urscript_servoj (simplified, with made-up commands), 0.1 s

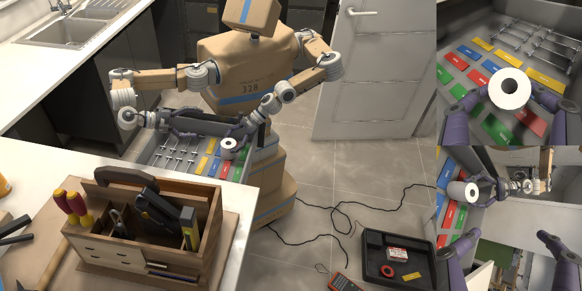R joints 87 115 -67 110 -50 75 53, 259 -395 1012, 29 91 -29, 4 29 96, 90, tips 0 -54 146, 0 53 147. L joints 105 -17 -107 93 -20 -6 -165, 251 -257 832, -8 -78 -62, -99 10 0, 57, tips 0 38 146, 0 -36 147. Torso joints 338. Camera 1066 -712 1738, -64 32 -70, 48 88 -4
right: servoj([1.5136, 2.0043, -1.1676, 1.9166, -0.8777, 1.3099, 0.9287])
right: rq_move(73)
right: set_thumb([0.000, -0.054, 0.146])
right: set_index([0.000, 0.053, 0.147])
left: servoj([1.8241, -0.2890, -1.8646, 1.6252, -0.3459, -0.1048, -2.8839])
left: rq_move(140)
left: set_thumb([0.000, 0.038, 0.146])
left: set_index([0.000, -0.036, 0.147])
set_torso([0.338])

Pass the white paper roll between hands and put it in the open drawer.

right: servoj([1.4750, 2.0385, -1.1346, 1.9247, -0.9018, 1.3092, 0.9093])
right: rq_move(120)
right: set_thumb([0.000, -0.040, 0.146])
right: set_index([0.000, 0.042, 0.147])
left: servoj([1.8275, -0.2850, -1.8620, 1.6308, -0.3473, -0.1050, -2.8816])
left: rq_move(168)
left: set_thumb([0.000, 0.036, 0.146])
left: set_index([0.000, -0.033, 0.146])
